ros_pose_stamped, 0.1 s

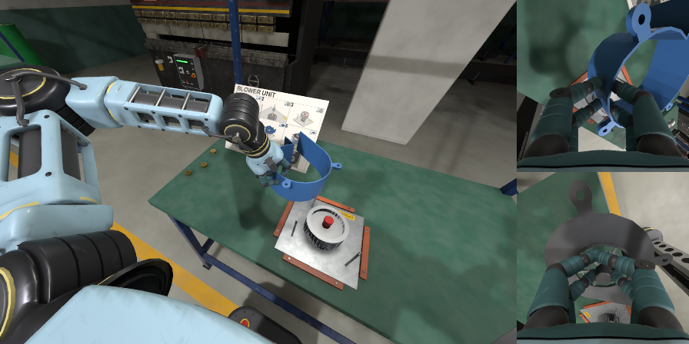R 305 -478 179, 0 0 -100, -93 35 0, 0, tips 19 -10 127, 19 -2 121, -19 18 131, -19 -17 131. L 440 142 197, 37 -23 -90, 75 -50 43, 0, tips 18 6 130, 19 -7 129, -19 -7 129, -19 6 130. Base. Head 27 46. Camera 125 36 550, 62 32 -72, 45 -89 0
right_pose: {position: {x: 0.3052, y: -0.4778, z: 0.1786}, orientation: {x: 0.568, y: -0.823, z: -0.001, w: 0.002}}
right_gripper: {position: 0.0000}
right_thumb: {thumb_x: 0.0190, thumb_y: -0.0096, thumb_z: 0.1268}
right_index: {index_x: 0.0186, index_y: -0.0017, index_z: 0.1215}
right_middle: {middle_x: -0.0186, middle_y: 0.0179, middle_z: 0.1309}
right_ring: {ring_x: -0.0186, ring_y: -0.0166, ring_z: 0.1305}
left_pose: {position: {x: 0.4402, y: 0.1418, z: 0.1966}, orientation: {x: 0.859, y: 0.461, z: 0.110, w: 0.192}}
left_gripper: {position: 0.0000}
left_thumb: {thumb_x: 0.0181, thumb_y: 0.0063, thumb_z: 0.1299}
left_index: {index_x: 0.0186, index_y: -0.0070, index_z: 0.1293}
left_middle: {middle_x: -0.0186, middle_y: -0.0073, middle_z: 0.1294}
left_ring: {ring_x: -0.0186, ring_y: 0.0063, ring_z: 0.1303}
base: {forward: 0.0000, left: 0.0000, turn_left: 0.000}
head: {pan: 0.471, tilt: 0.800}

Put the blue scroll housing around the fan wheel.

right_pose: {position: {x: 0.3051, y: -0.4777, z: 0.1793}, orientation: {x: 0.568, y: -0.823, z: -0.001, w: 0.000}}
right_thumb: {thumb_x: 0.0189, thumb_y: 0.0104, thumb_z: 0.1150}
right_index: {index_x: 0.0186, index_y: -0.0224, index_z: 0.1062}
right_middle: {middle_x: -0.0186, middle_y: -0.0271, middle_z: 0.0979}
right_ring: {ring_x: -0.0186, ring_y: 0.0264, ring_z: 0.0975}
left_pose: {position: {x: 0.4390, y: 0.1100, z: 0.2042}, orientation: {x: 0.917, y: 0.329, z: 0.080, w: 0.210}}
left_thumb: {thumb_x: 0.0191, thumb_y: -0.0227, thumb_z: 0.1099}
left_index: {index_x: 0.0186, index_y: 0.0317, index_z: 0.0955}
left_middle: {middle_x: -0.0186, middle_y: 0.0317, middle_z: 0.0964}
left_ring: {ring_x: -0.0186, ring_y: -0.0343, ring_z: 0.0927}
base: {forward: 0.0001, left: 0.0000, turn_left: 0.000}
